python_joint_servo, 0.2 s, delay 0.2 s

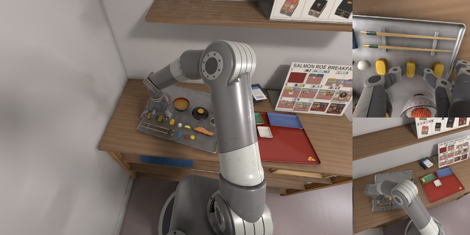R joints -19 43 29 98 -41 54 -38, 498 367 31, 0 0 -100, 11 99 0, 20, tips 0 -24 175, 30 110 168, 0 19 177, -30 107 170. Torso joints 748. Base. Camera 11 171 767, 56 11 -82, 19 -98 0
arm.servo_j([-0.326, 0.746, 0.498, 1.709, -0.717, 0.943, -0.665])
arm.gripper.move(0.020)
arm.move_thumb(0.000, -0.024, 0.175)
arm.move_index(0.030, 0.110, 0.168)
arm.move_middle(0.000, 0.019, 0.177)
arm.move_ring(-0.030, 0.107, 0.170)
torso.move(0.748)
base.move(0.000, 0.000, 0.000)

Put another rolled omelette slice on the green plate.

arm.servo_j([-0.283, 0.657, 0.532, 1.713, -0.690, 1.035, -0.745])
arm.gripper.move(0.005)
arm.move_thumb(0.000, -0.022, 0.175)
arm.move_index(0.030, 0.106, 0.171)
arm.move_middle(0.000, 0.015, 0.176)
arm.move_ring(-0.030, 0.106, 0.170)
